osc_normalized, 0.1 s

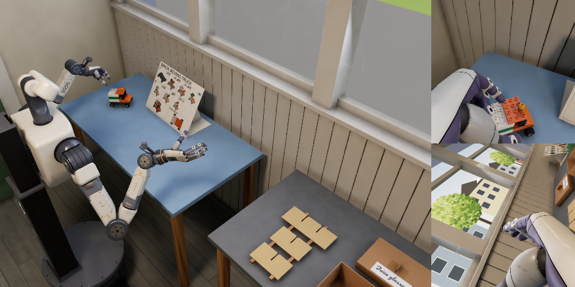R 480 -470 367, 93 -1 36, -2 -100 1, 96, tips 15 -12 123, 21 106 124, 4 106 125, -13 107 122, -28 104 102. L 574 462 204, 42 -45 -79, -73 -69 0, 32, tips 15 -14 124, 15 -79 125, 7 -43 74, -10 -41 65, -22 -40 58. Base. Camera -289 -1476 1410, 51 57 -65, 74 -67 -2

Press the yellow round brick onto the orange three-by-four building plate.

[0.000, 0.000, 0.000, 0.000, 0.000, 0.000, -1.00, 0.000, 0.000, 0.000, 0.000, 0.000, 0.000, 0.000, 0.000, 0.000, 0.000, 0.000, 0.000, 0.000, 0.000, 0.000, -0.003, -0.001, -0.001, 0.000, 0.000, 0.000, 0.33, 0.000, 0.000, 0.000, 0.000, 0.000, 0.000, 0.000, 0.002, 0.007, 0.000, 0.007, 0.003, 0.000, 0.000, 0.000, 0.000, 0.000, 0.000]
